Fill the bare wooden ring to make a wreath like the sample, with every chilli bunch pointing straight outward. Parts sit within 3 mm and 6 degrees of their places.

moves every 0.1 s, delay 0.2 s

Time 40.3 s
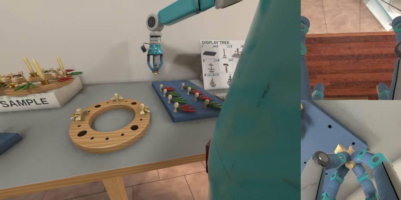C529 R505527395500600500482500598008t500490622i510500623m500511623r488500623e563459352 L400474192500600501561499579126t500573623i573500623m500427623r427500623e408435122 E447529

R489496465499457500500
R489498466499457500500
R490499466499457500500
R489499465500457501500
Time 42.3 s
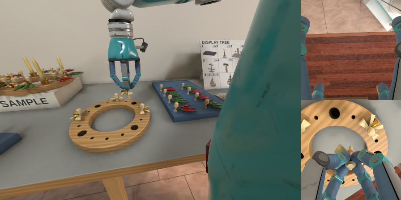C529 R479527319500600500537500407008t500490622i510500623m500511623r488500623e541460354 L400474192500600501561499579126t500573623i573500623m500427623r427500623e408435122 E447529

R490503466500458501500e469502495
R490504467499459500500
R490506469499461500500
R491508473500467501500
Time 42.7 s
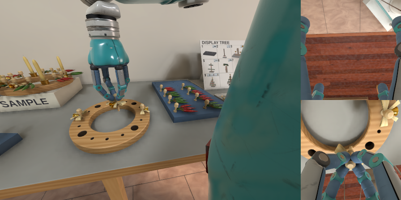C529 R475528306500600500581500441008t500490622i510500623m500511623r488500623e527461352 L400474192500600501561499579126t500573623i573500623m500427623r427500623e408435122 E447529

R494510479500474501500
R497510486500482500500
R498510492500490500500
R499506496500496500500
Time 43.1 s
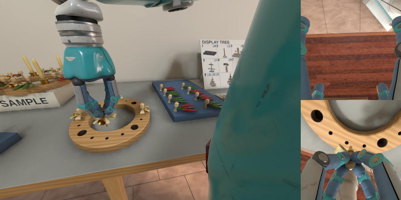C529 R471532295500600500599500483008t500490622i510500623m500511623r488500623e517465349 L400474192500600501561499579126t500573623i573500623m500427623r427500623e408435122 E447529

hold
hold
hold
R501503501
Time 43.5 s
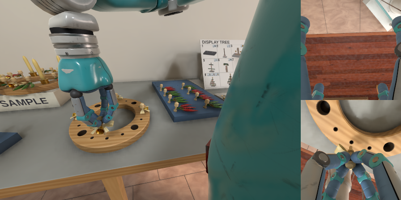C529 R471535294500600500599500489008t500490622i510500623m500511623r488500623e516467348 L400474192500600501561499579126t500573623i573500623m500427623r427500623e408435122 E447529

R501508501500501500500
R500509501
R500508500
R501508499
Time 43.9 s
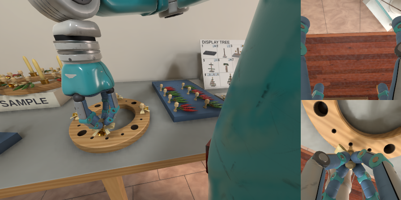C529 R471538294500600500599500489008t500490622i510500623m500511623r488500623e516468348 L400474192500600501561499579126t500573623i573500623m500427623r427500623e408435122 E447529

R501509499
R500508500
R500506500
hold
